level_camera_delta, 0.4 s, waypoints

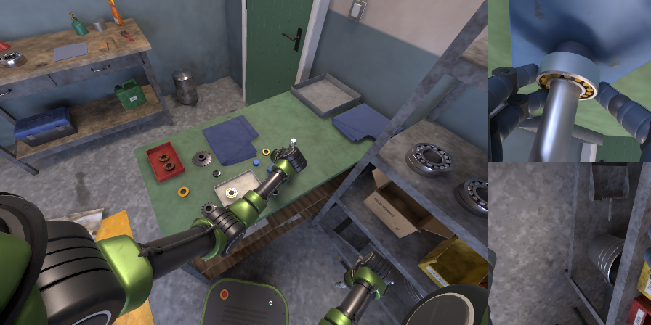R 431 920 119, 32 91 28, 69 -42 58, 126, tips 0 -75 146, 12 74 147, -12 74 147. L 201 756 564, 40 79 47, -87 16 47, 40, tips 0 29 145, 12 -33 147, -12 -24 146. Base. Camera 1642, 0 81 59, 100 0 0

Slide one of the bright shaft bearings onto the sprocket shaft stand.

R500500500i500500500m500500500 L500499499500500500504t500503500i500498500m500497500 B500500500
